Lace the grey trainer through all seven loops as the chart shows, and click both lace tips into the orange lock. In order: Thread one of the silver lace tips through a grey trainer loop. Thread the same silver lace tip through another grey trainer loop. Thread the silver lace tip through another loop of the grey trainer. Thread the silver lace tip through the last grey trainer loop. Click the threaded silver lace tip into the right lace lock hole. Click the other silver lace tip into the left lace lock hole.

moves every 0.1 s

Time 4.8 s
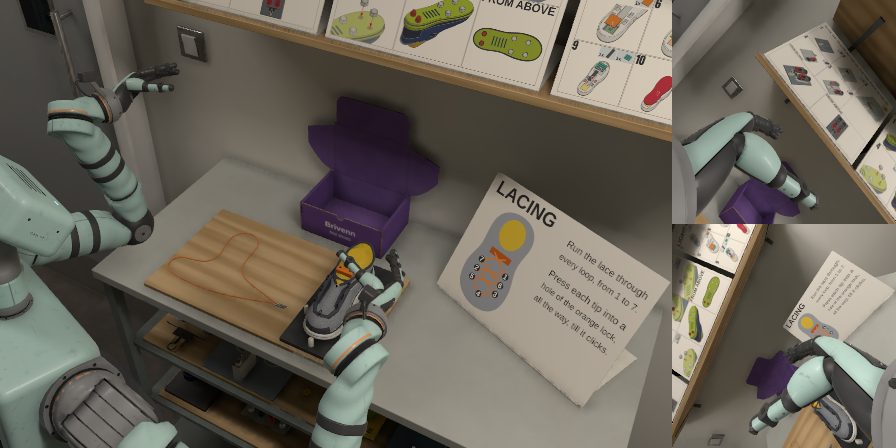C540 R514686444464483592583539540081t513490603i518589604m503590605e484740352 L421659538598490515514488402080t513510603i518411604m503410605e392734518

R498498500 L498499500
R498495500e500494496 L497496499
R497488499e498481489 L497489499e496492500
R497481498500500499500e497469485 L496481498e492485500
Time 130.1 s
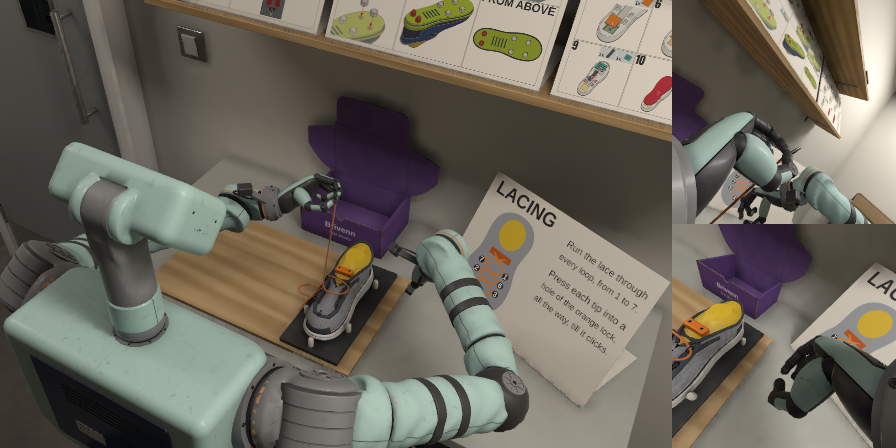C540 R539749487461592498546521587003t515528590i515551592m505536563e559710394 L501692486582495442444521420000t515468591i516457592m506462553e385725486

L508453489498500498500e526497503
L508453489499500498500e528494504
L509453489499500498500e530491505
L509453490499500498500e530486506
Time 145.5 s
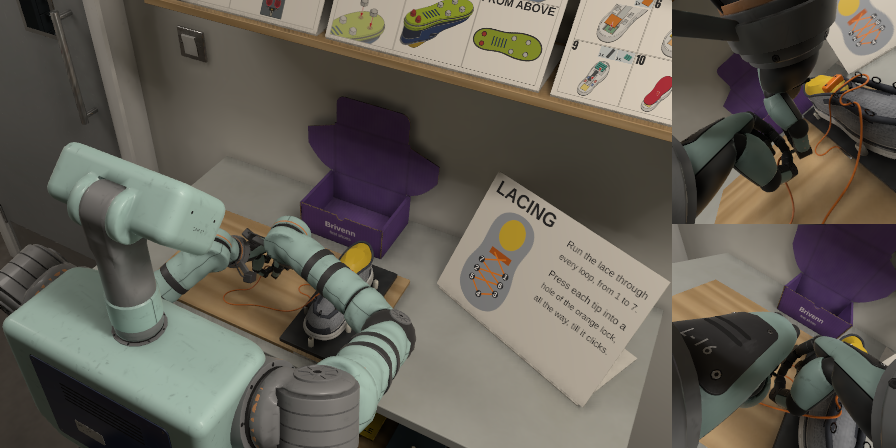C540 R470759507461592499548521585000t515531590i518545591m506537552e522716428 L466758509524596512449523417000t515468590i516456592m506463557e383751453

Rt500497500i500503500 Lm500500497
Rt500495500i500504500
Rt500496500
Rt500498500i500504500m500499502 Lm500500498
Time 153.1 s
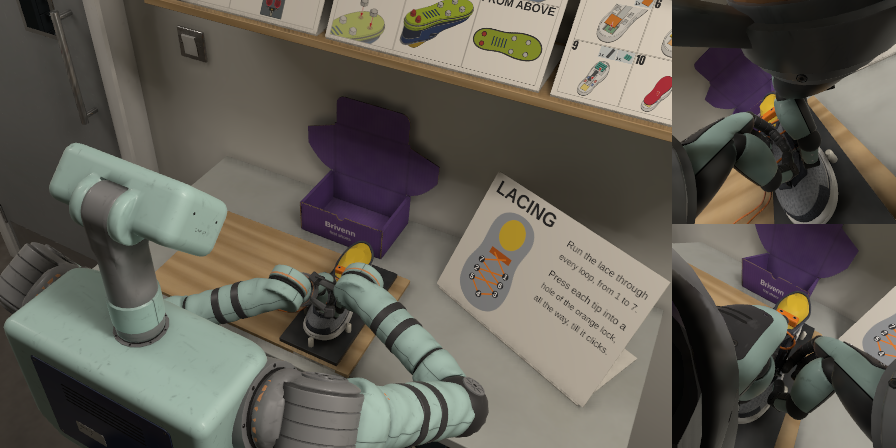C540 R502766487459591504549518586005t515527591i515553592m505537563e548724401 L497765490520598508467515407000t516468590i517456592m506462552e408745461

L497499500
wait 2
L499498500
hold
R498499500501500501500 L500499499500500499500
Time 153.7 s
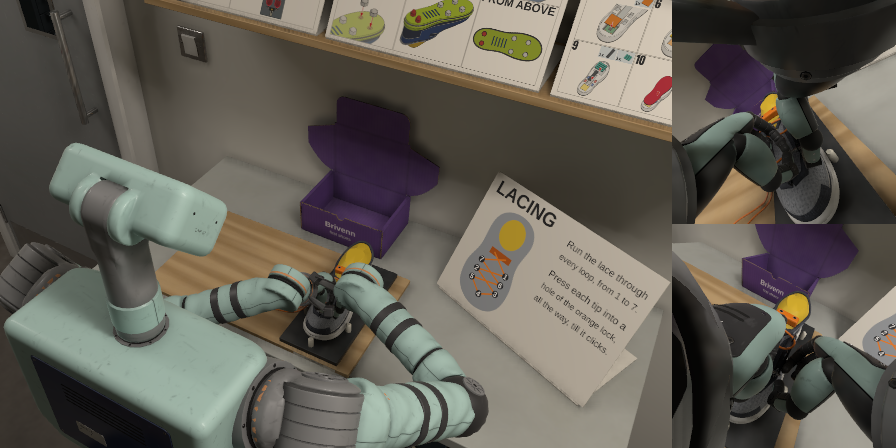C540 R502766487459591505549518586005t515527591i515552592m505537563e548724401 L497765490520598508467515407000t516468590i517456592m506462552e408745461

L501499498500501498500
R498498500502501502500 L502499498499502497500
R498498500502501503500 L503499499498502497500
R498498500501501502500 L502499499499502498500
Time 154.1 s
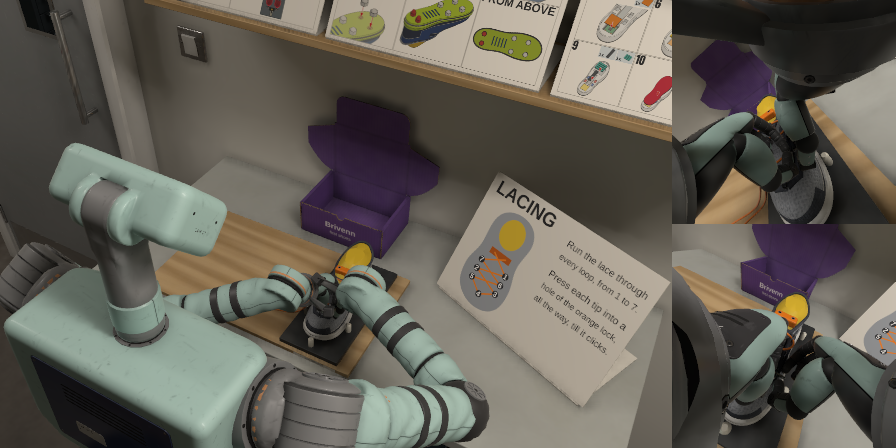C540 R502766487456589507549517585005t515527591i515552592m505537563e548724399 L499765489524597506465515407000t515468590i517456592m506462552e407745461

R498499500501501502500 L501499499i500504497
R498499500501500501500i500500499
L500499499499500499500i501506496
Lt502494497i501507496
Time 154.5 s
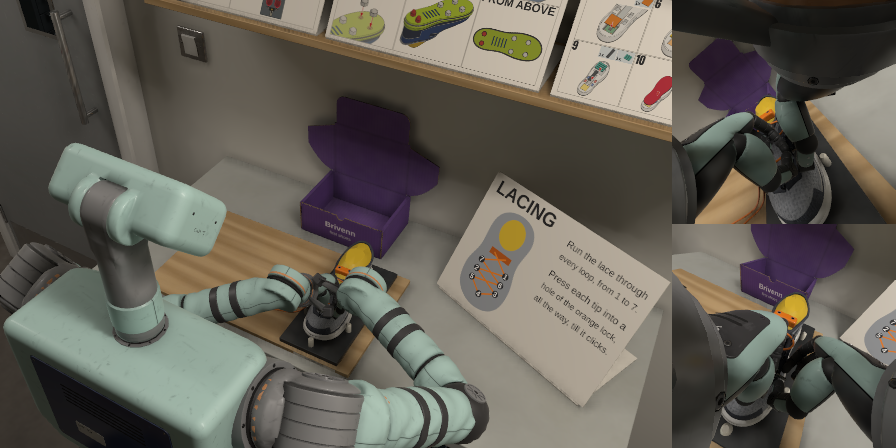C540 R502766487455589508549517585005t515526591i515552591m505537563e548725398 L499765489525597505465514407000t515467590i516455592m506462552e407745462

L499498499500500500500t502492496i501508495
Rt500503500i500499501 Lt502491495i501509494
Rt500505500i500496501 Lt502492496i501508495
Lt502491495i500509494
